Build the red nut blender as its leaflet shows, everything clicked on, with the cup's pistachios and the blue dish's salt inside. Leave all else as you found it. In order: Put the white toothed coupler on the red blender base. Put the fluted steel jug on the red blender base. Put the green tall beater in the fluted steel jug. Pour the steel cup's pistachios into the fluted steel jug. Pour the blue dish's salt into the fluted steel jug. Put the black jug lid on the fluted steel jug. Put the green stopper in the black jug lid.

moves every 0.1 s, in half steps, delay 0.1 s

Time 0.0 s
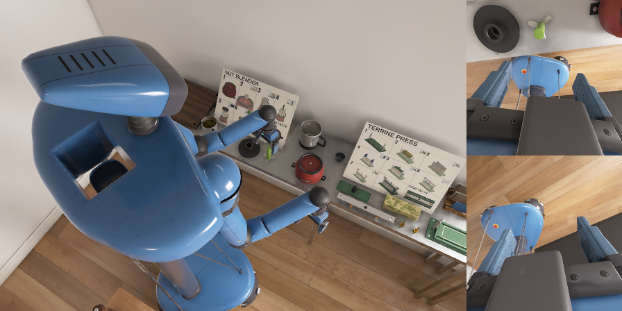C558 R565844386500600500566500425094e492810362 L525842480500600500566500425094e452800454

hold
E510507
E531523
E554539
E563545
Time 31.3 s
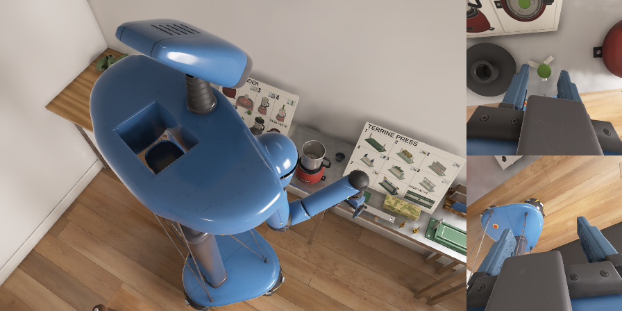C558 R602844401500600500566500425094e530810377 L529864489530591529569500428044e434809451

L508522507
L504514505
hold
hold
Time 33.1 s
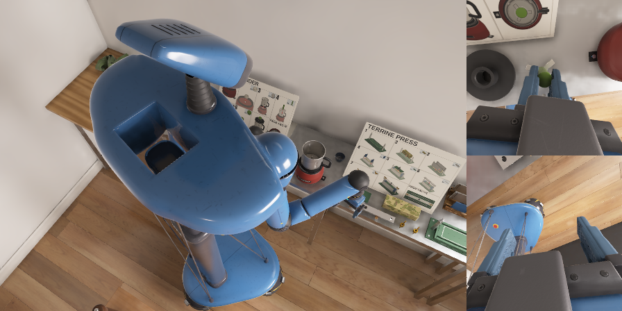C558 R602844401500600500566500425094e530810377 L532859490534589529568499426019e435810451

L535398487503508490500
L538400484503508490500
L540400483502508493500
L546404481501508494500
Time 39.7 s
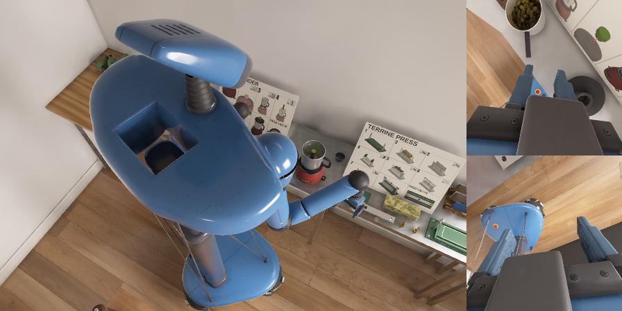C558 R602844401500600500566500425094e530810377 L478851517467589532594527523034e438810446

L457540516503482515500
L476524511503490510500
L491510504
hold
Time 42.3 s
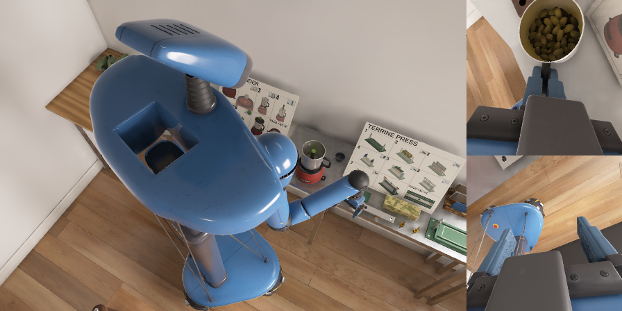C558 R602844401500600500566500425094e530810377 L459874526451583528585538537012e442810446

L525442474496526498500
L542432452493540500500
L554436435493544500500
L562444429492546499500
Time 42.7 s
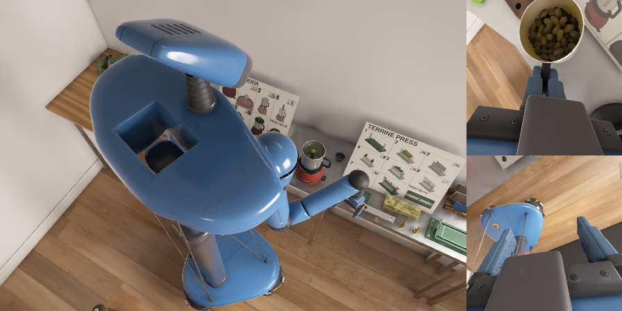C558 R602844401500600500566500425094e530810377 L466861518459584535591538515011e436809441

L565450427490546497500
L567454426491546494500
L570456426491546494500
L571458425488546494500
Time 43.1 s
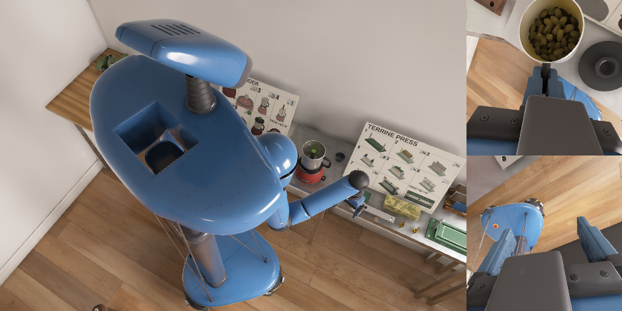C558 R602844401500600500566500425094e530810377 L481850502476588541592535480011e424807442

L573458424488546494500
L577460423490546493500
L580462423490546490500
L581462425489544488500
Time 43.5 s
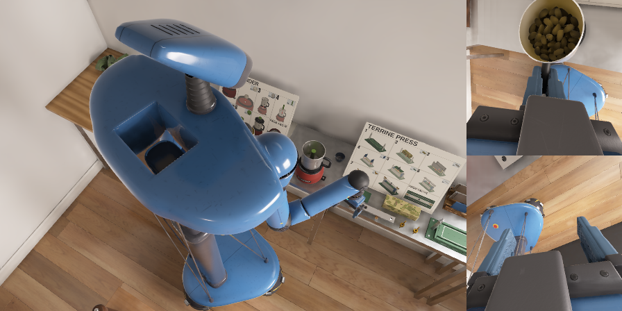C558 R602844401500600500566500425094e530810377 L497841485495592539580528446011e423807451

L581464425486544488500
L584464425486544488500
L585462423488544487500
L586462421487544485500
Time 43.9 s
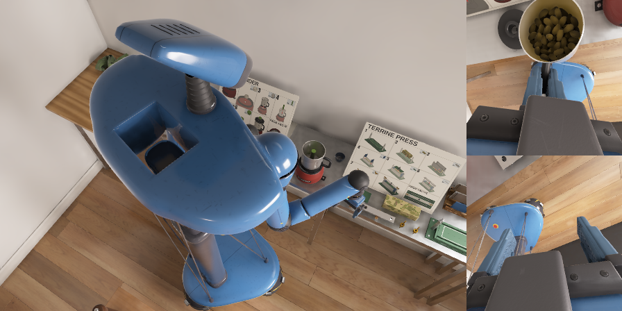C558 R602844401500600500566500425094e530810377 L515833468514595528558515420011e432809455

L590466426485542483500
L593470431487542482500
L599480439487542482500
L608488450486540481500
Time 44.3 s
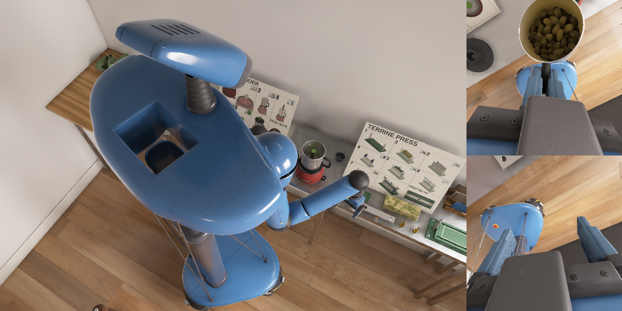C558 R602844401500600500566500425094e530810377 L535827452532594511530501405011e445811455

L609498466485538479500
L605506480486536478500
L581508492490528483500
L554508500493518488500
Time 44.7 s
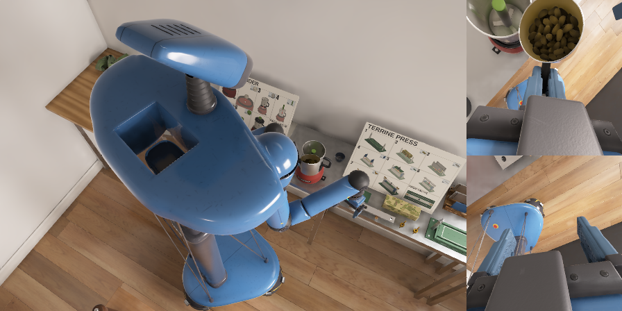C558 R602844401500600500566500425094e530810377 L557827445544589490502489401011e458810454

L528504501496510491500
L508500501
hold
hold
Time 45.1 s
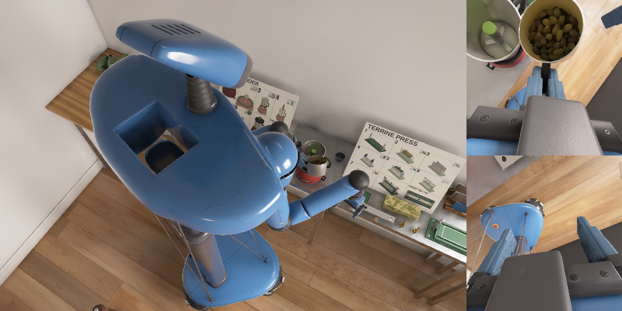C558 R602844401500600500566500425094e530810377 L562829445547587485494486401011e461810455

hold
hold
L502496503490500500500
L503492508477500499500
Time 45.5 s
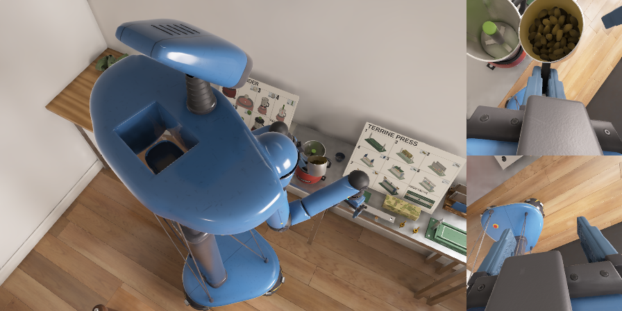C558 R602844401500600500566500425094e530810377 L562829445547587484494485401012e461810455

L502488513470500500500
L500486517464498499500
L499486516464498499500
L499488513464500499500
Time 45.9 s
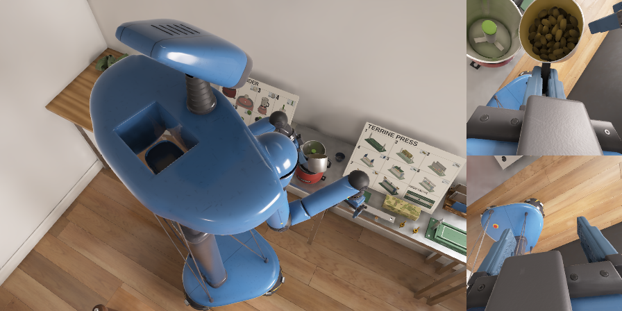C558 R602844401500600500566500425094e530810377 L563826449547581464495462408011e462810457

L500490510464500499500
L499496508466500501500
L499496506468500501500
L499496506472500499500
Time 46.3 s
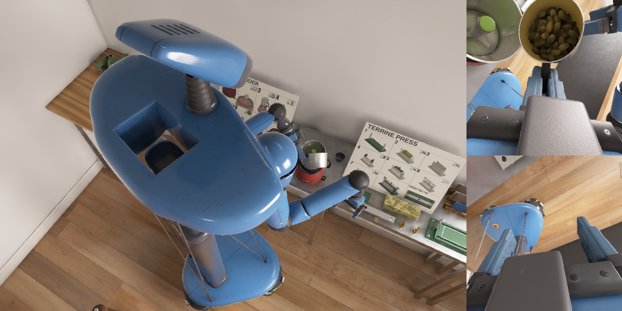C558 R602844401500600500566500425094e530810377 L563825451546569444495439421011e463809459

L499496506473500497500
L499496506474500499500
L500496507474500499500
L500498507473500500500
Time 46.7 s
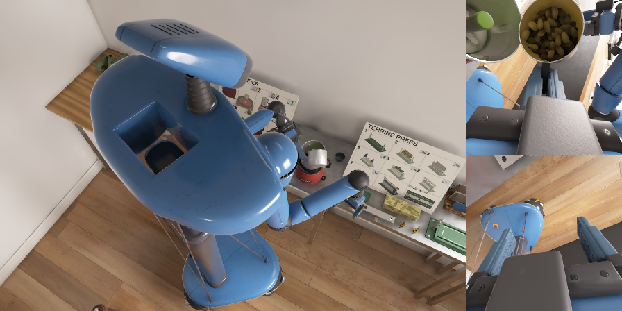C558 R602844401500600500566500425094e530810377 L563824452546556431495424435011e463809461

L500498507473500500500
L499498508474500499500
L499498508474500499500
L499498508474500499500
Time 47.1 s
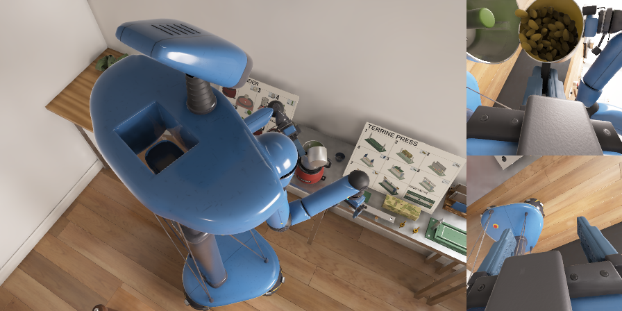C558 R602844401500600500566500425094e530810377 L563824454546540421495412452011e465809463

L500498507473500500500
L500498507473500500500
L499498508474500499500
L500500510474500499500
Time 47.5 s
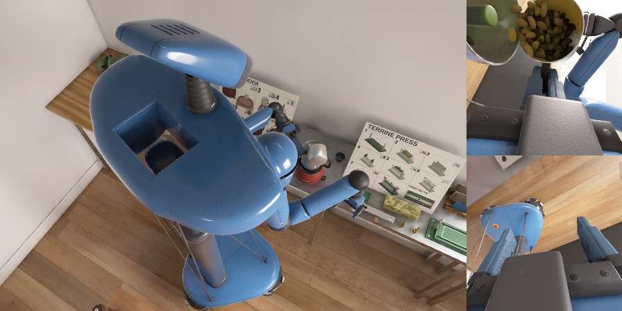C558 R602844401500600500566500425094e530810377 L563824456546524414496404471011e466808465

L500502510473500500500
L499502508473500500500
L500502510473498500500
L500502510470500500500
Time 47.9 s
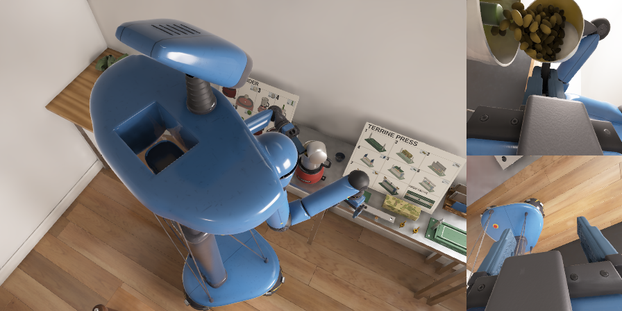C558 R602844401500600500566500425094e530810377 L563825458546506411496400492011e469807468

L498504511467500499500
L499504513467500499500
L501502512470500500500
L500498507476500501500
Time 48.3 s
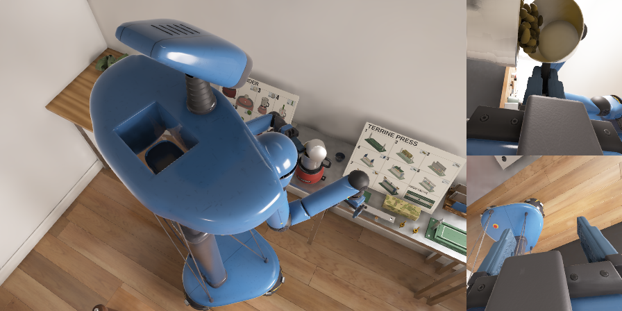C558 R602844401500600500566500425094e530810377 L563825461546484413496401516011e473806471

L498492501483500500500
L498488497490500500500
L499492496
hold
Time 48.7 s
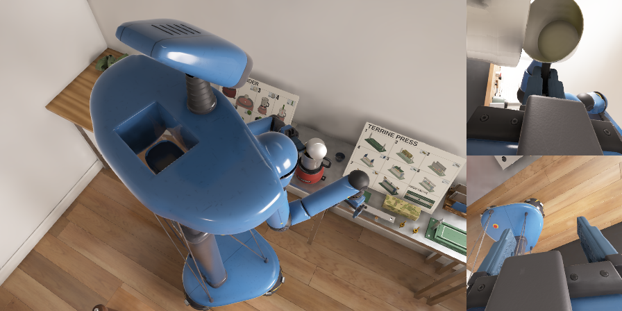C558 R602844401500600500566500425094e530810377 L563824461546474415497404527011e475805472

hold
hold
hold
hold
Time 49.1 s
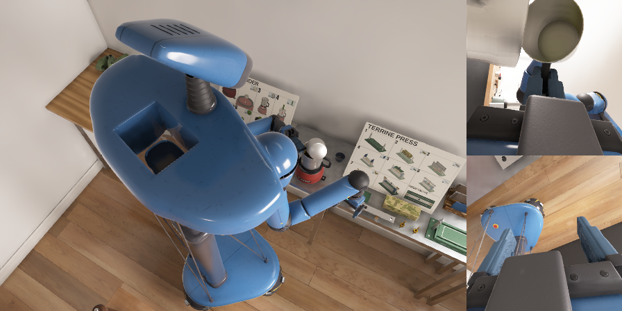C558 R602844401500600500566500425094e530810377 L563824461546474415497404527011e474805472

hold
hold
hold
L499500496513500498500
L498500491529500499500
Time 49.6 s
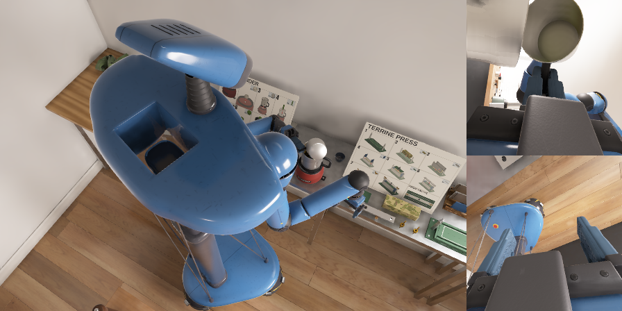C558 R602844401500600500566500425094e530810377 L563824461546475415497404526011e475805472

L499500486544500500500
L499502481559500499500
L499498478564500500500
L499496478566500499500
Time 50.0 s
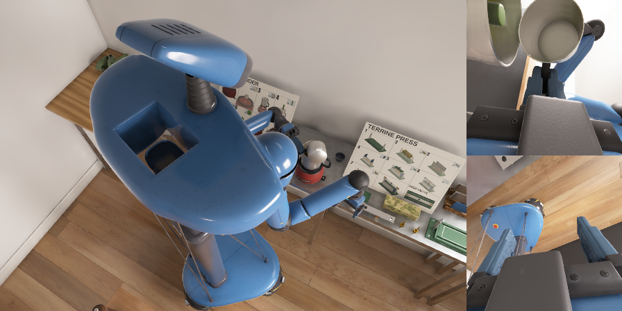C558 R602844401500600500566500425094e530810377 L563825457546509412496401488011e469807468

L501498477565500497500
L501498477563502498500
L499500481563502498500
L497500485564500500500
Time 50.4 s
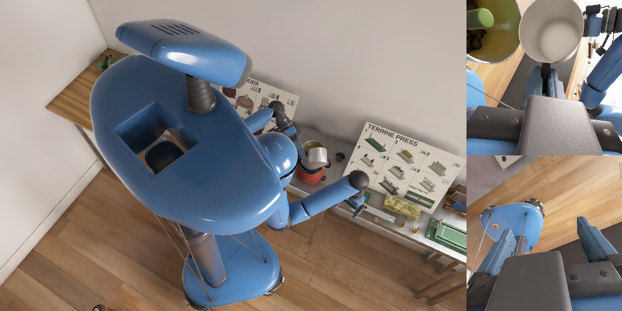C558 R602844401500600500566500425094e530810377 L563824452546550427495419441011e465809463

L490486497560492503500
L480468513552484506500
L454466539540474510500
L429472562531466515500
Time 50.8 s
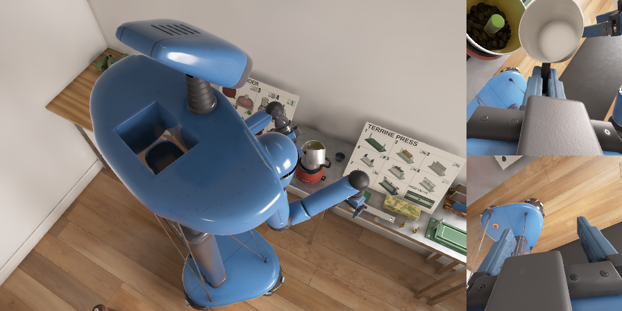C558 R602844401500600500566500425094e530810377 L559820453548578459504452413011e462810459

L417484573526462515500
L413496574525460514500
L411502575524458512500
L410504574522458513500
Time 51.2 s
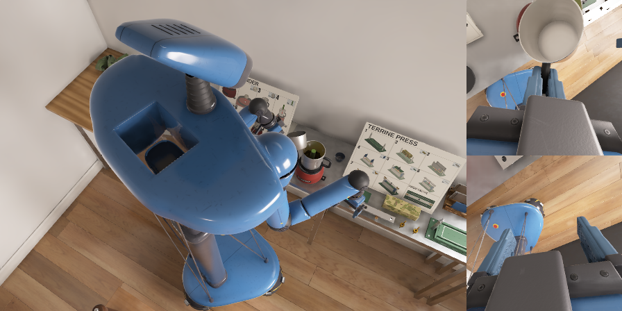C558 R602844401500600500566500425094e530810377 L541817469547588491535472411011e452811456

L410510574519458516500
L410516574517456517500
L411528571515456517500
L413542567513458518500
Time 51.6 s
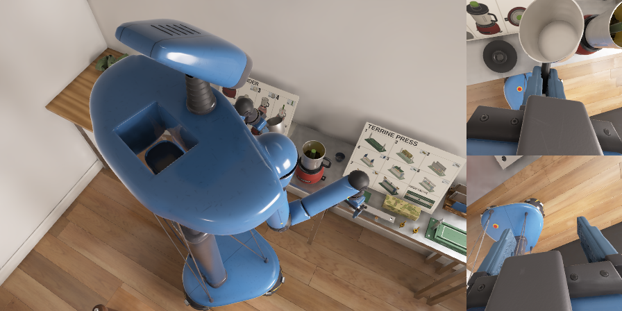C558 R602844401500600500566500425094e530810377 L521819486535592518565490425011e440810452

L416556562514458519500
L422566555513456520500
L428576551511456522500
L433582544512458523500
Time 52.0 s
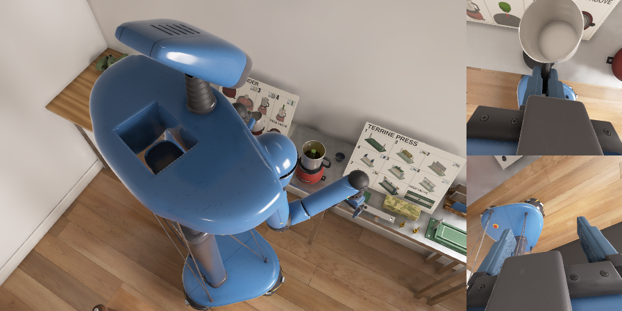C558 R602844401500600500566500425094e530810377 L503832499513593535586507450011e430809446

L436586542512458523500
L438588541512456523500
L440586537512456523500
L442580533511460522500
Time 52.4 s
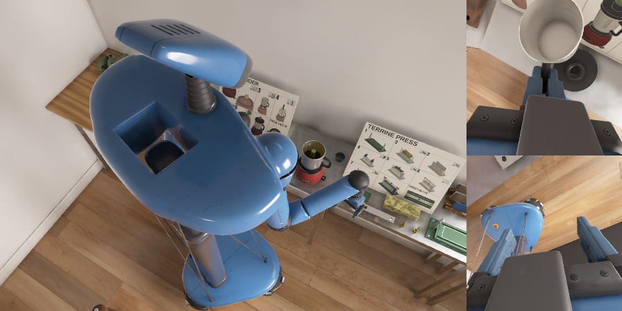C558 R602844401500600500566500425094e530810377 L490850509484589543595526483011e429808444

L456562525510470517500
L470542517508480511500
L485522506504490505500
hold
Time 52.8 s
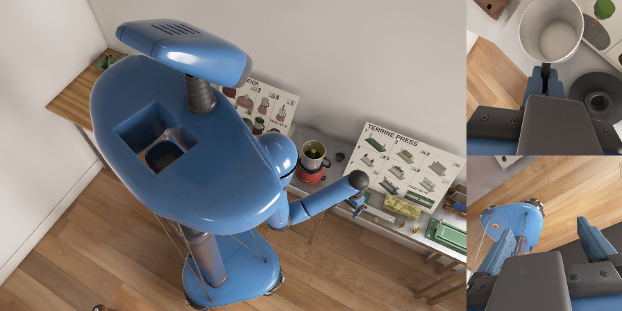C558 R602844401500600500566500425094e530810377 L481862514465583544593537504011e433809446

hold
hold
L500500500501500502500
B500500501
B502495509
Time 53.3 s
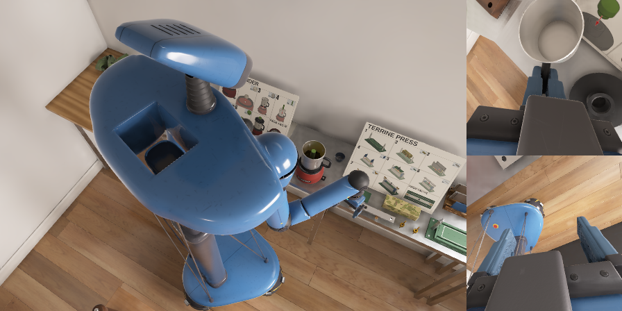C558 R602844401500600500566500425094e530810377 L481862514465582544593537505011e434809446

B507487524
B512479540
B516473552
B519469561
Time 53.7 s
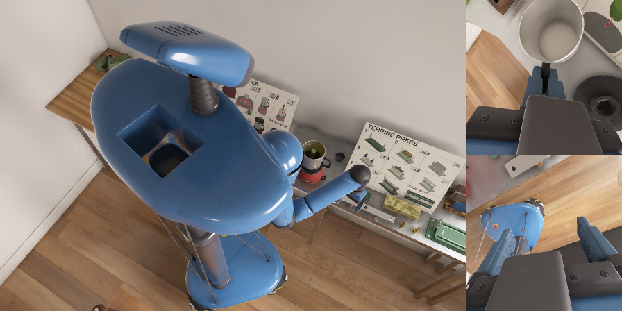C558 R606844408500600500571500430094e537810379 L478863513462583542592537511011e436809441

B521467566
B520467565
B518471559
B514477549
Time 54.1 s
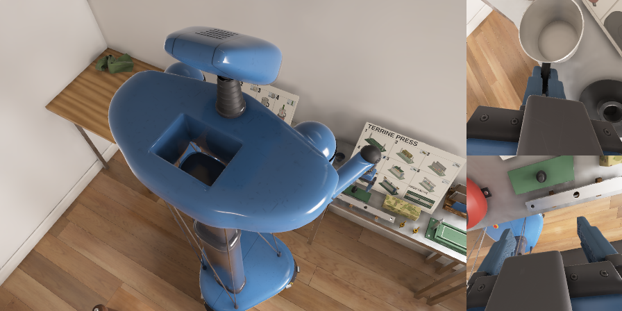C558 R620845430500600500583500445094e556810389 L473862508454582533588538529011e445809430

B510483535
B505491518
hold
hold
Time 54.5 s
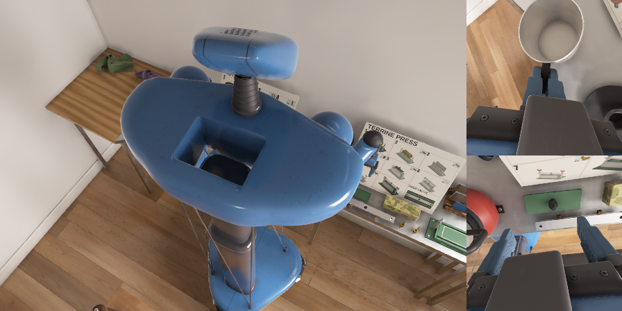C558 R624845444500600500589500454094e565810396 L470863505451582528584538538011e451809425

hold
hold
hold
L502500501
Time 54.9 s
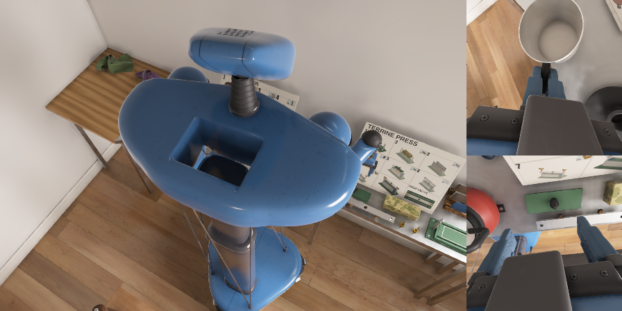C558 R623844444500600500589500454094e565810396 L469863505451582528585537538011e451809425

L493500514
L485502531
L476508552
L468514568
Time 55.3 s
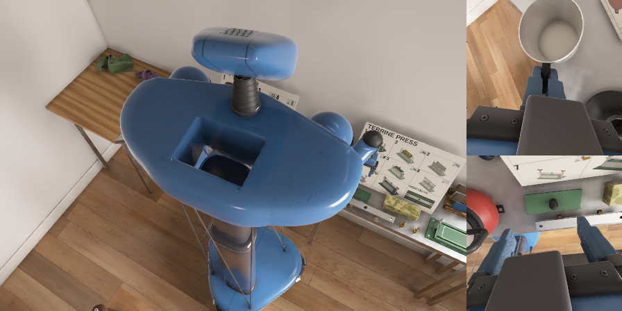C558 R624844444500600500589500454094e565810396 L468863508451582528584538538011e453810426

L467522571
L472526565502502501500
L481528544
L491526521
